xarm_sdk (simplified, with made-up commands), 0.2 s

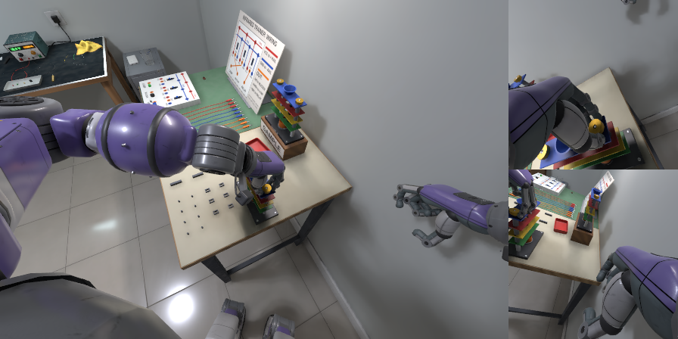R 327 -247 202, -7 16 -98, 91 42 0, 30, tips 16 16 107, 16 78 108, 6 44 74, -10 40 66. L 346 58 168, -1 2 -100, -76 65 1, 19, tips 15 -28 125, 24 -63 126, 6 -62 125, -10 -40 66. Base. Camera 94 20 605, 56 16 -82, 27 -96 0
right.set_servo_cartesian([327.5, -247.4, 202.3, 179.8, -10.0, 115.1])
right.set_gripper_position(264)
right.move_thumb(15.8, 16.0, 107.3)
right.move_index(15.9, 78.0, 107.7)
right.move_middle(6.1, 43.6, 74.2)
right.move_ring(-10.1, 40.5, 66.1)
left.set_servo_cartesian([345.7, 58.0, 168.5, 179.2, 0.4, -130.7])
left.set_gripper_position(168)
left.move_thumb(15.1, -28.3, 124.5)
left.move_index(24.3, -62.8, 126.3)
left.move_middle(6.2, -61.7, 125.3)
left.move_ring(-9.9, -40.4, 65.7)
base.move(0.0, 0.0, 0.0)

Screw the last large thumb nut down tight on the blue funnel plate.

right.set_servo_cartesian([327.2, -247.5, 202.3, 179.8, -10.0, 115.1])
right.set_gripper_position(267)
right.move_thumb(15.2, 15.8, 106.9)
right.move_index(15.7, 78.1, 107.7)
right.move_middle(6.1, 43.7, 74.2)
right.move_ring(-10.1, 40.5, 66.2)
left.set_servo_cartesian([344.2, 57.3, 169.1, 179.2, -0.1, -156.6])
left.set_gripper_position(15)
left.move_thumb(16.1, -41.9, 120.4)
left.move_index(22.2, -54.2, 122.8)
left.move_middle(6.2, -54.4, 122.3)
left.move_ring(-9.9, -40.4, 62.7)
base.move(-0.1, 0.0, 0.0)
